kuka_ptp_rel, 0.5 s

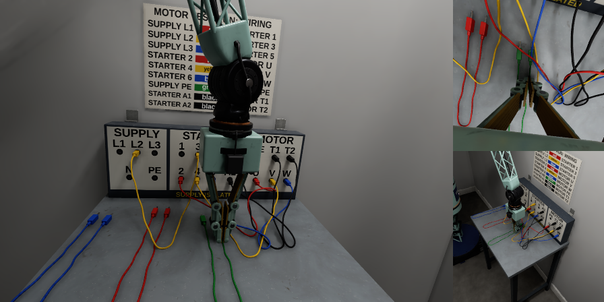R joints 41 51 106 5 22 -75, 611 -489 23, 3 2 -100, 49 -87 0, 3. Torso joints 201. Base. Camera 155 -617 337, 93 27 -24, 29 -95 7

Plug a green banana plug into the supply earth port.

PTP_REL {A1 1.40, A2 -0.61, A3 0.94, A4 0.11, A5 -0.27, A6 -1.51}
GRIP(0.1)
